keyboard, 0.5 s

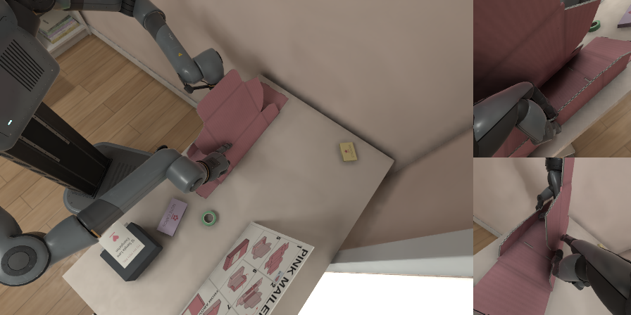R -66 829 292, -4 100 -4, 66 6 75, 0, tips 31 82 88, 34 145 93, 6 40 65, -13 38 59. L -34 842 499, -11 99 9, -72 -14 68, 0, tips 17 -29 123, 23 -43 122, 6 -42 122, -13 -48 121. Base. Camera 878, 1 92 38, 100 -1 0

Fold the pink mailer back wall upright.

R> d26 r8 s20 i3 l3 index -1 -9 10
